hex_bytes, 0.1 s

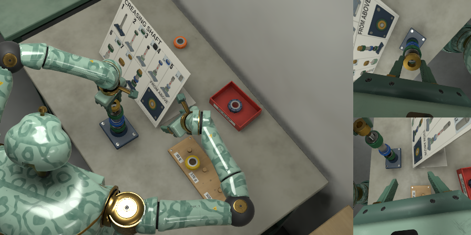R 19 1558 740, -40 81 42, 72 0 69, 80. L -189 1540 791, 0 100 1, -56 1 -83, 42. Base. Camera 1760, 2 90 43, 100 -2 0

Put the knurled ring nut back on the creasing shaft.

80080080080080080046A80180081F800800800B53800800800
